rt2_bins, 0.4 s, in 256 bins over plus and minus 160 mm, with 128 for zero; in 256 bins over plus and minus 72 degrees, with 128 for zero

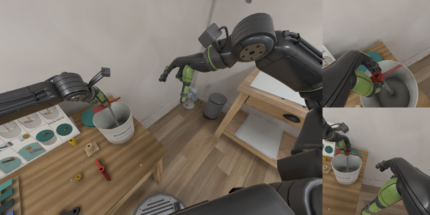R 394 -135 396, 0 39 -92, 95 28 12, 96, tips 15 -12 123, 24 105 124, 6 106 125, -10 40 66, -22 39 59. L 543 131 253, 12 -27 -96, -92 -40 0, 21, tips 15 -30 124, 23 -66 125, 7 -66 125, -10 -43 56, -22 -41 51. Base. Camera 102 -21 622, 68 -18 -71, -25 -97 0

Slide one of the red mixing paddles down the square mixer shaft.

0 128 128 128 128 128 128 0 128 128 128 128 128 128 128 128 128 128 128 128 128 128 128 128 126 122 128 127 127 239 128 128 128 128 128 128 128 128 128 128 128 128 128 128 128 128 128 128
